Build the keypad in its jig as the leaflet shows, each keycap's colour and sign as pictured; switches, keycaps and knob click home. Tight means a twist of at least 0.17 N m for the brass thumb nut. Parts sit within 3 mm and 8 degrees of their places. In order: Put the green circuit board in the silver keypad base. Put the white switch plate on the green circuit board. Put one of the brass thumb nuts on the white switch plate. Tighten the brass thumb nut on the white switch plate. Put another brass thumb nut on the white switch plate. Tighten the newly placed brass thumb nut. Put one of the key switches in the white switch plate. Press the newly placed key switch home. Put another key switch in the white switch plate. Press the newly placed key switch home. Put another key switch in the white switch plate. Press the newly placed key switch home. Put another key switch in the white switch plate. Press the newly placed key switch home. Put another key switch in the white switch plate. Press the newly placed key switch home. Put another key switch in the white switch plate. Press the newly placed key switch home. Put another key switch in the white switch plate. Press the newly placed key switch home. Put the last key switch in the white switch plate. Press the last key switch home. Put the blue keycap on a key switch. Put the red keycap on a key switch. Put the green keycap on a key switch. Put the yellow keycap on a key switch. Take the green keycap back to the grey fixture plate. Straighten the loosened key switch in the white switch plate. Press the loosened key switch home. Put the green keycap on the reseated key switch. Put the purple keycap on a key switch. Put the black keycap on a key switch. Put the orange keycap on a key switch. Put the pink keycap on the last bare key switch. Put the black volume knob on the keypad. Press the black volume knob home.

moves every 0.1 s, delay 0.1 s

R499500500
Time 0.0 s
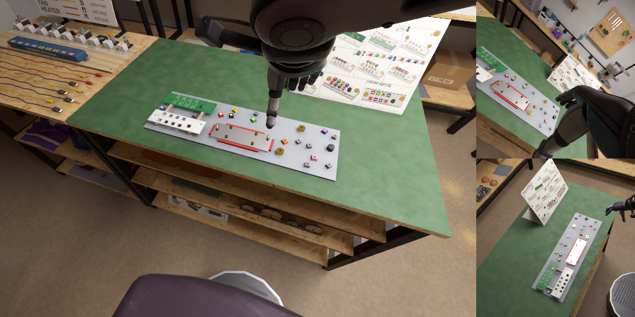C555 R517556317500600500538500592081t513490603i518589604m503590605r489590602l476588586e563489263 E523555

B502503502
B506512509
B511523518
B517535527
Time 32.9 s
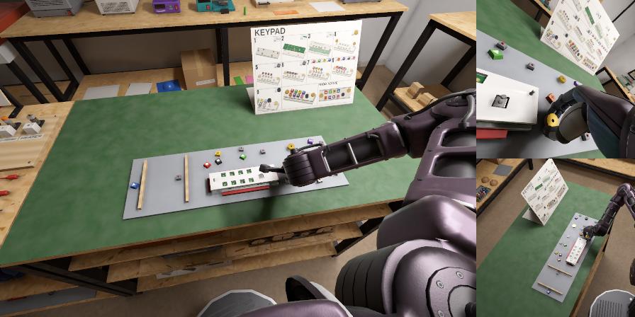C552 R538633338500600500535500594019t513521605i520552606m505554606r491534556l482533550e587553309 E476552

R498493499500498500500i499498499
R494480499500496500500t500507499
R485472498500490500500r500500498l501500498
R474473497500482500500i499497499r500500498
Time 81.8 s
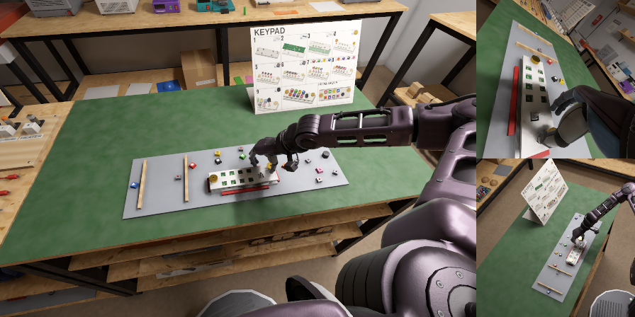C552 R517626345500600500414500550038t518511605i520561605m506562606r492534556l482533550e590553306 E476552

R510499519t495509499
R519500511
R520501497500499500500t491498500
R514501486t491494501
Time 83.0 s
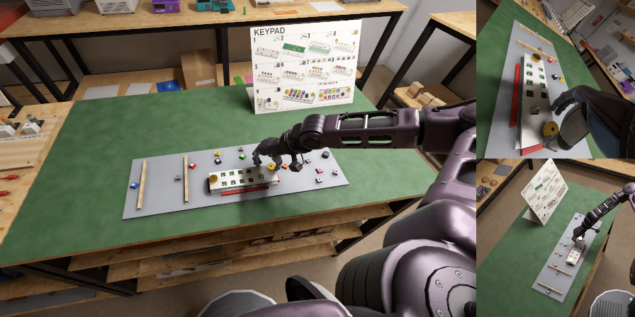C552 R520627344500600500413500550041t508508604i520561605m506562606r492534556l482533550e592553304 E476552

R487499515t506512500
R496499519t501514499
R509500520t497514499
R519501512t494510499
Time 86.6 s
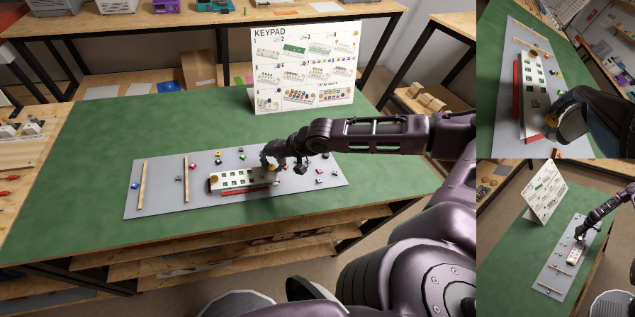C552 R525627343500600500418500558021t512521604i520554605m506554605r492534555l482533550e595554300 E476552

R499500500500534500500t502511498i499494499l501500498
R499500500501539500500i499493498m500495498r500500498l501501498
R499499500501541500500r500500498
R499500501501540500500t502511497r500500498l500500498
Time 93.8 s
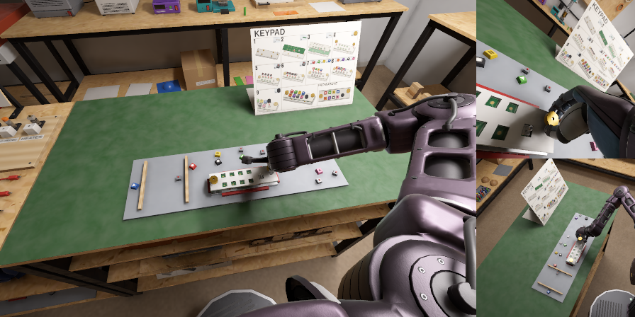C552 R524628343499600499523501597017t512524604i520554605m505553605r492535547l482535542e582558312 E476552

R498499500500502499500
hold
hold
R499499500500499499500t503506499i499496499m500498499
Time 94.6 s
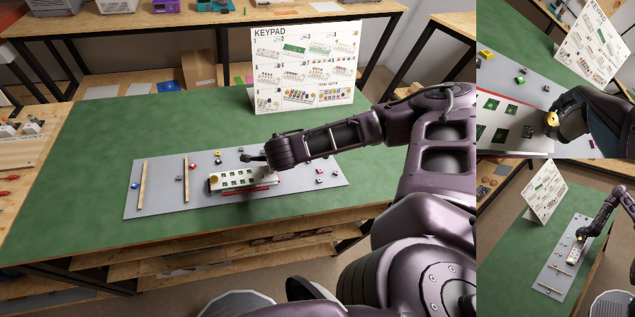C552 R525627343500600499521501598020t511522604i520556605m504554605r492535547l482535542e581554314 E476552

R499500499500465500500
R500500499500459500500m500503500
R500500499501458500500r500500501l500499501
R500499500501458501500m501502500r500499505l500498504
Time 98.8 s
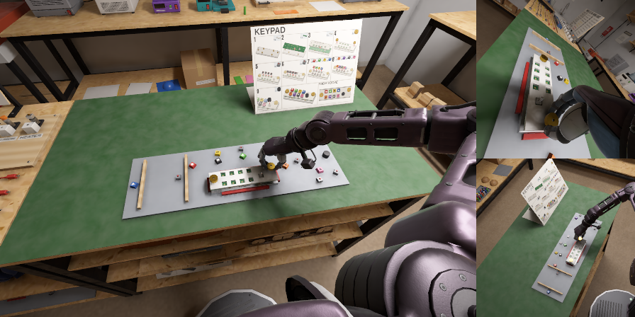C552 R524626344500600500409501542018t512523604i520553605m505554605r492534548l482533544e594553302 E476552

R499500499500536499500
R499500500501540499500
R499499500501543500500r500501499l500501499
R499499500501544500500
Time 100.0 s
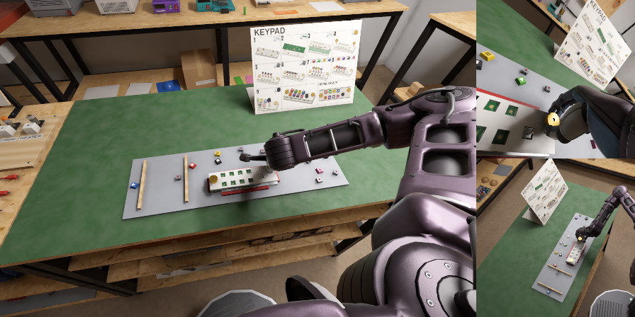C552 R524627344499600499524501597018t512523604i520553605m505554605r491536547l482535542e580555314 E476552

hold
Rt505509498i499496499m499496498
R499499500501498499500t501503500i500499500m500499500
R499499500501494499500t500499500i500501500m500501500
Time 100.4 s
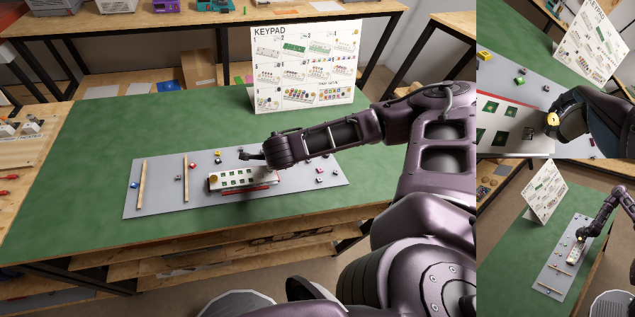C552 R524627344499600499526501597018t512523604i520553605m505554605r491536547l482535542e580554315 E476552

R499499500500487499500t500497500i500503500m501503500
R499500500500475500500t500496500i500504500m500504500
R500500500500464500500i500504500
R501500499500458500500i500503500m500503500r500500501l500500501
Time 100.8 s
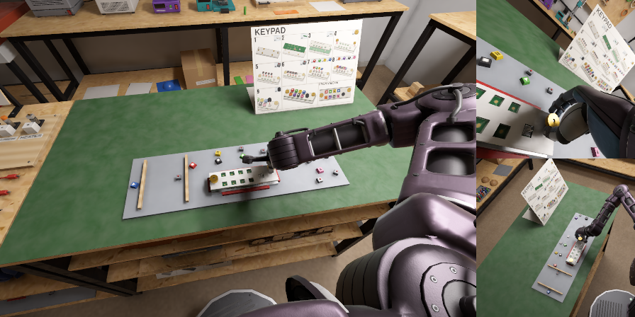C552 R524626344500600499508501600023t512521605i520556605m506557605r491536547l482535542e584554312 E476552

R500499499500456500500i500502500r500499505l500498504
R499499500500455500500r500499504l500499503
R499500500500455500500i500501500l501499505e514502482
R500500500500458500500r500498503
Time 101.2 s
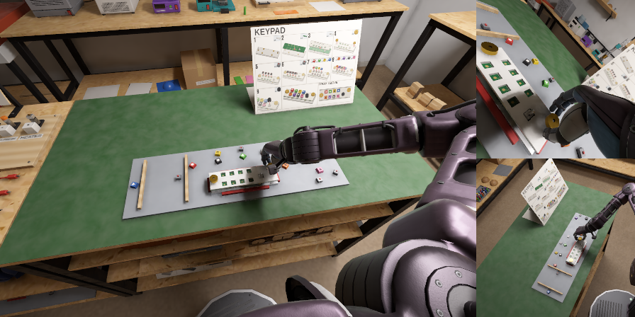C552 R524626344500600499452501588028t512519605i520559605m505560605r492535550l482534545e593553304 E476552

R501500500500463500500r500498503l501499503
R500499500501468501500l500499502
R499500500501471501500r500500502l500500501e497501502
R499500500500471500500l500500501
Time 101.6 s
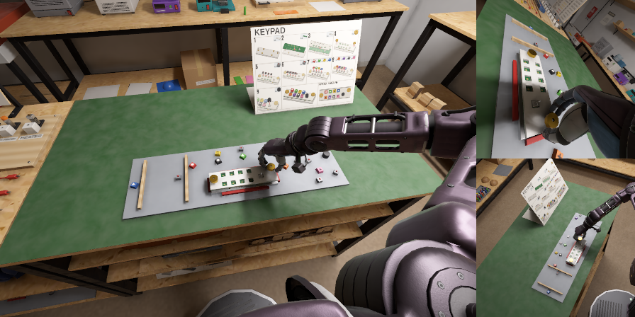C552 R524627344501600499415501553029t512519605i520560605m506560605r492533553l482533549e595553301 E476552

R499500499500469499500
R498499499500463500500r500501501
R498499498500458501500
R498499499500452501500
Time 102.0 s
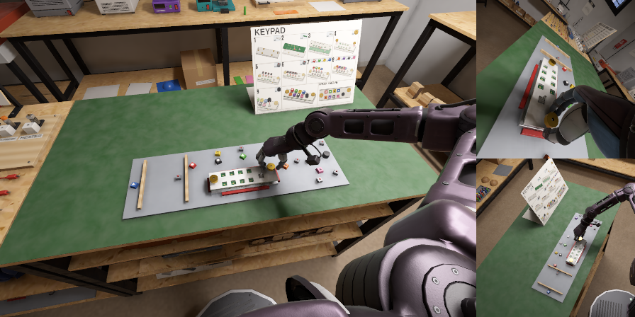C552 R524627344501600500401501514029t512519605i520560605m506560605r492533555l482533550e592554304 E476552

R499499499500449500500
R499499499500449500500e470504525
R499499499500450500500e467499525
R499500499500450500500
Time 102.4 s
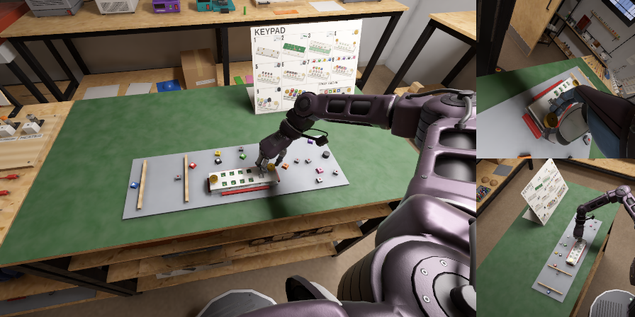C552 R524627343500600500413500450029t512519605i520560605m506560605r492534555l482533550e583556312 E476552

R499500499500453499500e465496522
R500500499500469499500
R500499499500486499500m500502501
hold
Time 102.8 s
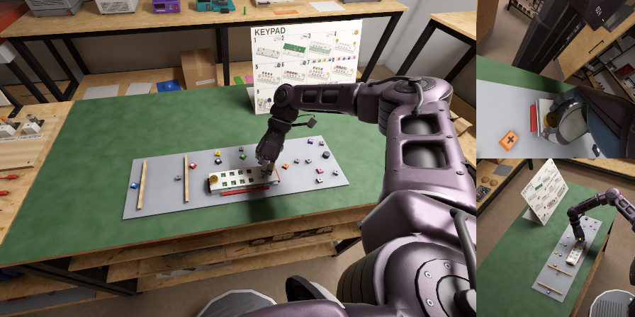C552 R524626343499600500456499410028t512519605i520560605m505559605r492534555l482533550e571555320 E476552

hold
hold
Rt501506500i499495500m500494500
hold
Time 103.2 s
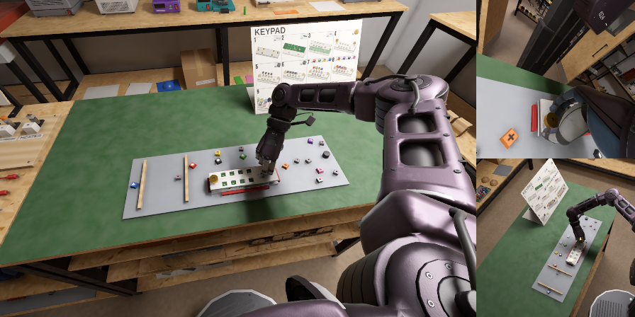C552 R524626343500600500458500409029t512519605i520560605m505560606r492534555l482533550e570555321 E476552

Rt500506500m500494500
Rt500501499i500499500m500499499
Rt501516495i499494498m500493497r500500499l500500499
Rt503527489i499488496m499488494r500500497l501500498
R500500498500505500500t504531486i498485495m499486494
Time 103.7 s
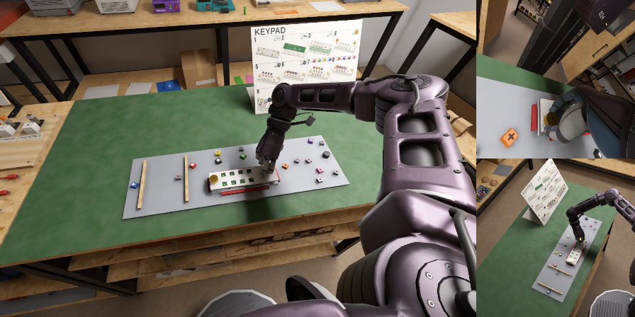C552 R524626343500600500458500409017t512524604i519555605m505553605r492534555l482533550e570555321 E476552

R500500498501512500500t505532485i498484494m499486493l501500498e508496496
R500499497501518500500t505533484i497483494m500485493r500500498l500500498
R500499497500521500500t507535481i497482492m499484492r500500498
R499500498500522500500t507536481m499484492r500500498l500500498
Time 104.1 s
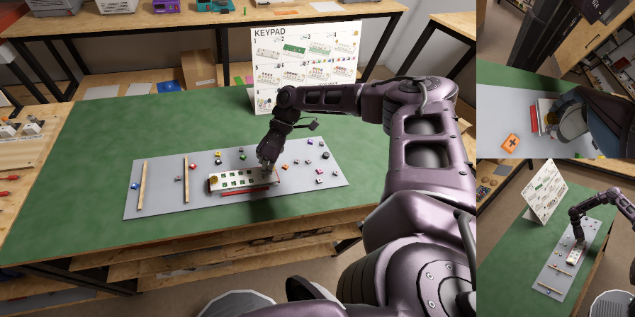C552 R524627343500600501443500418015t511525604i519553605m506552604r492534552l482533547e572555319 E476552

R499500498500522500500t507532484i499485494m499487493r500500498
R499499498500518500500t506529487i500485495m502490495r500500498l501501498
Rt505527489i500487496m500491496r500500498
Rt506524491i498489497m500491497r500501498l500501498
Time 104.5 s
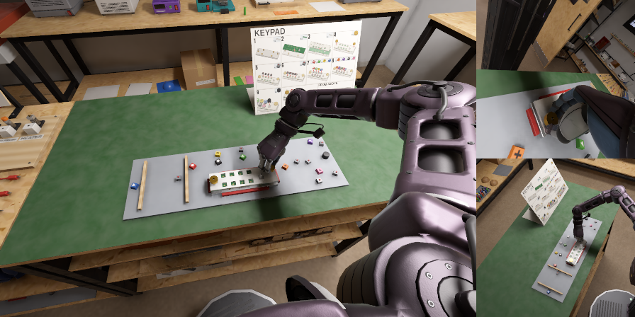C552 R524627343500600500424500435015t511525604i520553605m505552604r492534550l483533545e578555316 E476552

Rt506521492i498490497m500492497
Rt506519493i498492497m500493497
R499500498500501500500t505515495i499494498m500495498r500501499l500501499
R499500497500508500500t505515496
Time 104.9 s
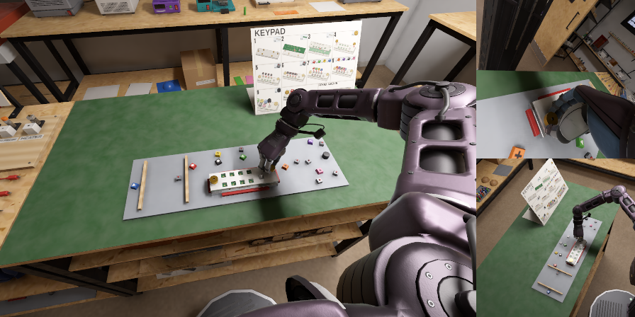C552 R524627343500600500423500436016t511525604i520554605m505552605r492534548l482534543e579555315 E476552

R499500497500516500500t505520493i499491497m500493497
R500500497500521500500t506525490i498489496m500491496r499501499
R499500497500521500500t506527489i498488496m500490496
R499500497500521500500t507528488i498488496m499489495
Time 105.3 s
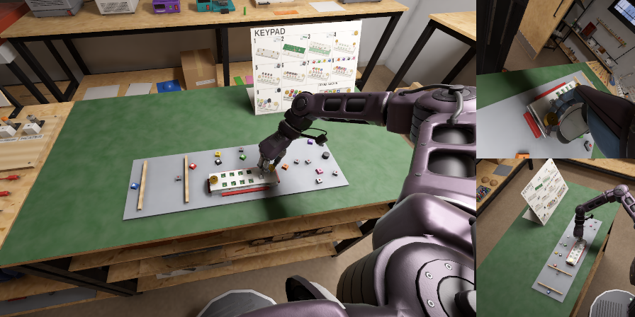C552 R524627343500600500412500453016t510524604i520553604m505552604r492535547l482535543e582555313 E476552

R499499497500520500500t508529488i498488496
R499499497500514500500t509529488
Rt510528488
R499500498t510526490i499490497m500491496
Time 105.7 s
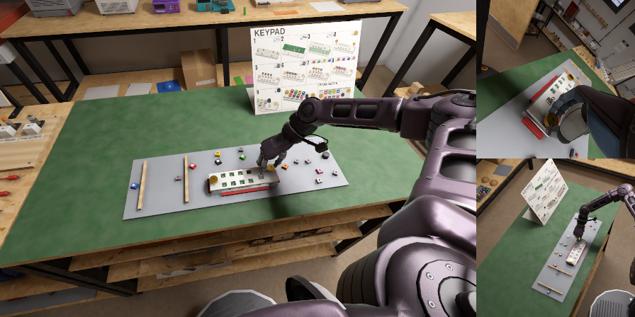C552 R524627343500600500404500474015t509524604i519553605m504552604r491536547l482535543e586555309 E476552

Rt510524491
Rt509523492i499491497m500492497
R499500497500505500500t509521492i498492497m500493497
R499500497500512499500t509520493m500494497e506495496
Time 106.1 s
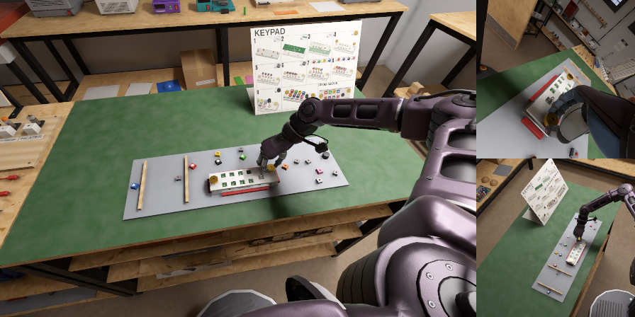C552 R524627343500600500403500474016t510524604i520553605m505552604r491536547l482535543e587555309 E476552

R499500498500518499500
R499500498500521500500t509522492i499491497m500493497
R499500498500522500500t509526490i499489496m500491496
R499500497500522500500t508527489i499488496
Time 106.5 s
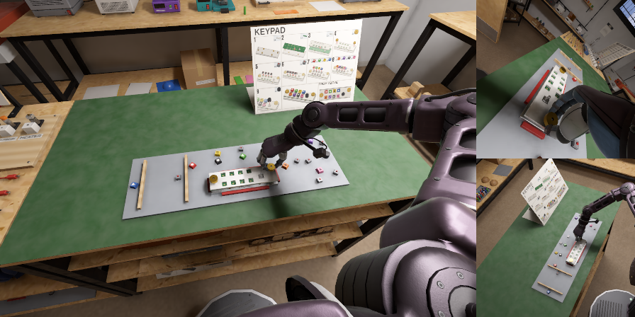C552 R524627343500600500400500498016t511524604i519553605m505552604r491536547l482535543e589552307 E476552

R498499497500517500500m500490496
R498500497500510500500t509527489i498488496
hold
Rt510526490i498489496m499491496
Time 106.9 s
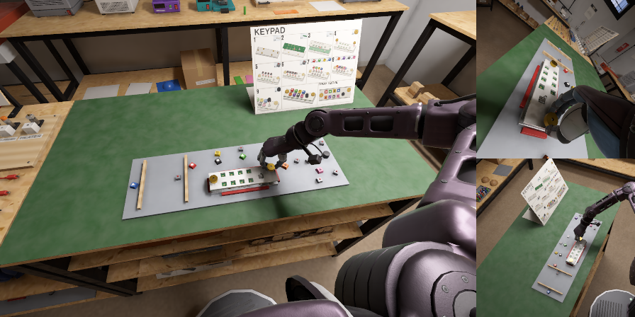C552 R524627343500600500401500517015t510524604i520553605m505552604r491536547l482535543e592552304 E476552

Rt510525490i498490496
R498500498500501500500t511523492i498491497m499492497
R498500498500508500500m500493497
R499500498500516500500
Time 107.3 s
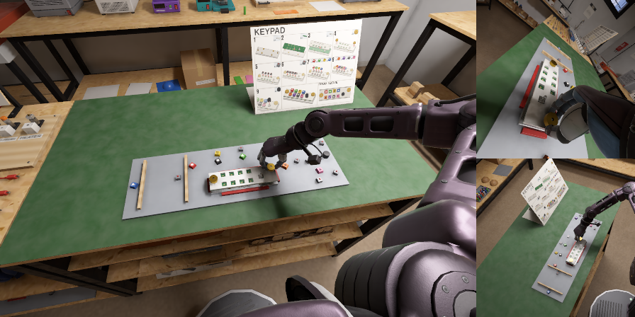C552 R524627344500600500402500518016t511524604i520553605m504551604r491536547l482535543e592552304 E476552

R499500498500521500500
R499500498500522500500
R498500498500522500500t510522492
R498500498500521500500t510521492
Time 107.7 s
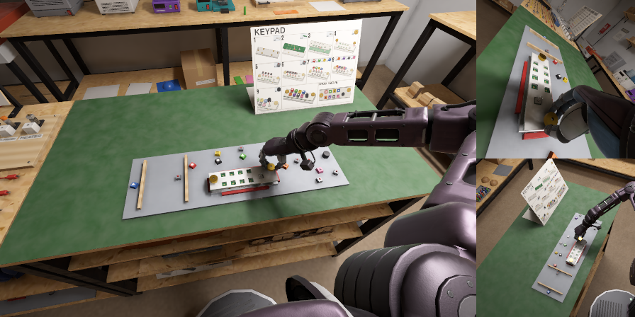C552 R524627344500600500410500544016t512524604i520553605m505552604r491536547l482535543e594552302 E476552

R498500498500514500500i498491497
Rm500493497
Rt510523492i498490497
Rt510524491m500492497
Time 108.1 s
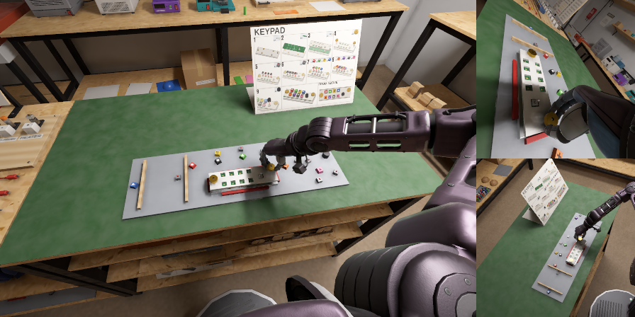C552 R524627343500600500418500557016t511524604i519553605m505552604r491536547l482535543e594552301 E476552

Rt510525490i498489496
R498500498500504500500t510524491
R498500498500511500500t510523491
R498500498500516500500
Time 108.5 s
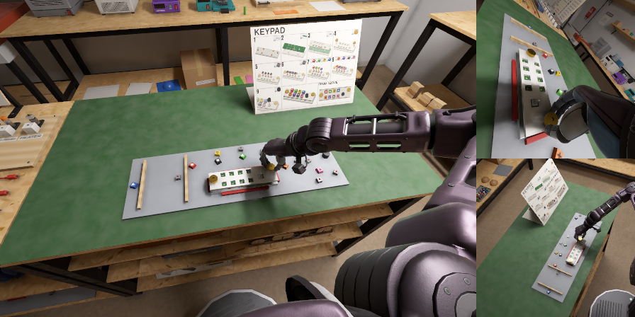C552 R524626343500600500420500559016t511524604i519553605m505552605r491536547l482535543e595552301 E476552

R498500498500518500500
R498500498500515500500
hold
Rt512524491i499490496
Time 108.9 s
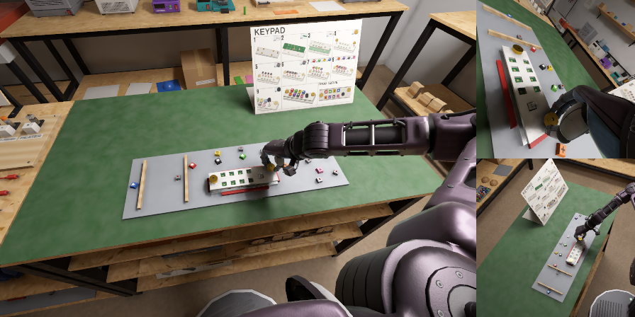C552 R524627343500600499433500575016t510524604i519553605m505552605r491536547l482535543e595553300 E476552

hold
hold
Rt507512497i499495499m500495498
Rt500499500i499500500m500499500
Rt500498500i500502500m500502500
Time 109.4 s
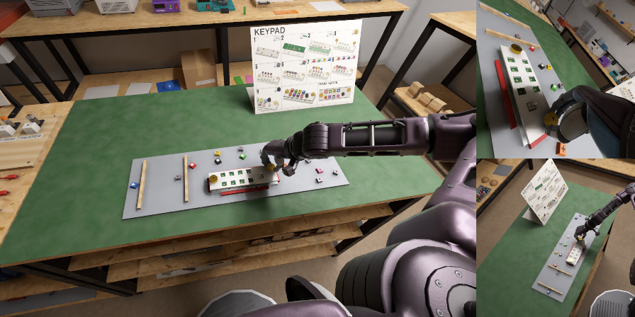C552 R524627343500600500434500575017t510524604i519554605m505553605r491536547l482535543e595554301 E476552

R498500499t501496500i500504500m500504500
Rt502493500i500508500m500508500r500500501l500500501
Rt503493500i500506501m500508500r500498505l501498502
Rt502496500m500505500r500499504l500498504
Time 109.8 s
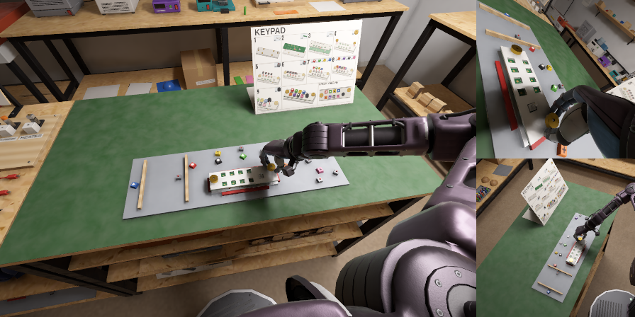C552 R524627343500600499434500575028t511518604i519560605m505559605r491536547l482535543e595554301 E476552

Rt501500500i501501500l500499503
Rr500500502l500500502
Rl500500503
R499497499r500500502l500500502
R499492499r500500502
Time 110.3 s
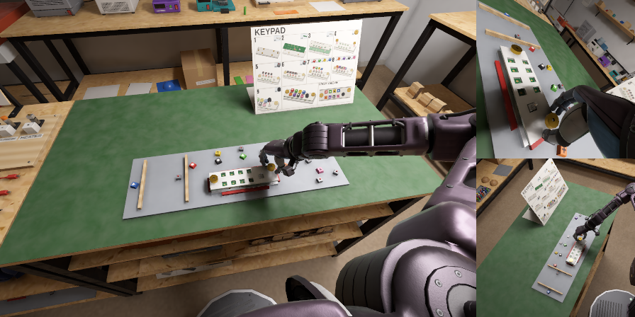C552 R524627343500600499434500575033t512517604i520562605m505562605r491534552l482533547e595554301 E476552

R499487499l501500501
R499486499r500500502
R500490499
Rl500500501
